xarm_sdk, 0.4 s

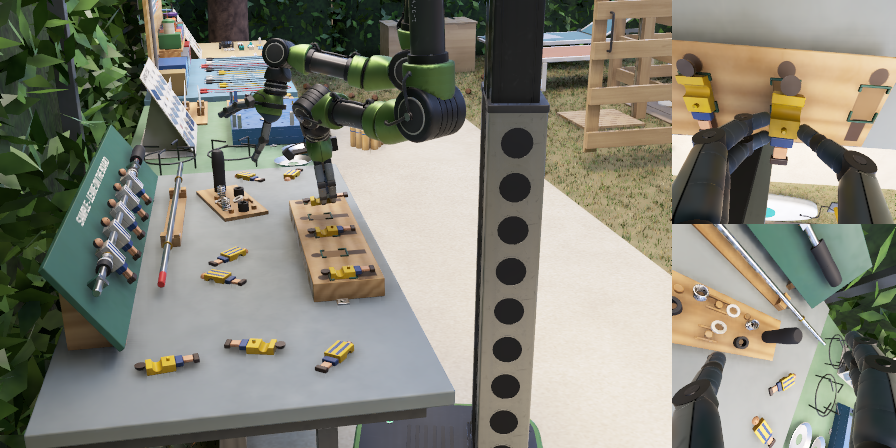R 541 -301 996, 70 -12 -71, 60 -45 66, 126, tips 0 -75 146, 12 74 147, -12 74 147. L 290 -62 914, -12 -2 -99, 23 -97 -1, 27, tips 0 22 145, 12 -22 146, -12 -22 146. Base. Camera 50 1741 1514, 11 -93 -35, -99 -11 -3
right.set_servo_cartesian([541.1, -300.9, 996.0, 136.8, -14.2, 65.9])
right.set_gripper_position(850)
right.move_thumb(0.0, -74.9, 145.6)
right.move_index(11.5, 73.7, 146.7)
right.move_middle(-11.5, 73.7, 146.7)
left.set_servo_cartesian([289.8, -62.3, 913.8, -179.3, 6.8, 13.4])
left.set_gripper_position(184)
left.move_thumb(0.0, 22.4, 144.8)
left.move_index(11.5, -22.1, 146.2)
left.move_middle(-11.5, -21.7, 146.0)
base.move(0.0, 0.0, 0.0)

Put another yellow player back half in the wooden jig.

right.set_servo_cartesian([541.1, -300.8, 996.0, 136.8, -14.2, 65.9])
right.move_thumb(0.0, -74.8, 145.6)
right.move_index(11.5, 73.6, 146.8)
right.move_middle(-11.5, 73.6, 146.8)
left.set_servo_cartesian([292.2, -62.8, 900.4, -180.0, 6.8, 14.7])
left.set_gripper_position(84)
left.move_thumb(0.0, 16.3, 143.3)
left.move_index(11.5, -16.7, 144.2)
left.move_middle(-11.5, -17.7, 144.7)
base.move(0.1, 0.1, 0.0)
